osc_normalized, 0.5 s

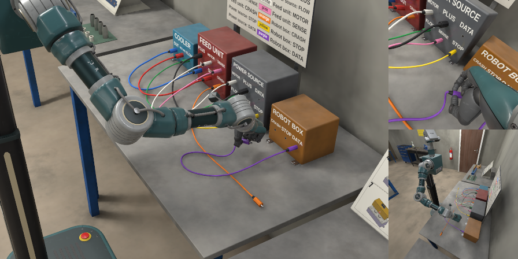R 552 -329 39, -9 21 -97, 94 34 -1, 1, tips 13 36 105, 18 58 108, 7 45 62, -10 43 56, -22 42 51. Base. Camera -196 -1412 989, 39 73 -57, 88 -48 0

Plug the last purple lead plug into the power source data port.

[-0.007, -0.021, -0.218, -0.015, -0.053, 0.276, 1.00, 0.000, 0.000, 0.000, 0.000, 0.000, 0.000, 0.000, 0.000, 0.000, 0.000, 0.000, 0.000, 0.000, 0.000, 0.000, 0.000, 0.000, 0.000]
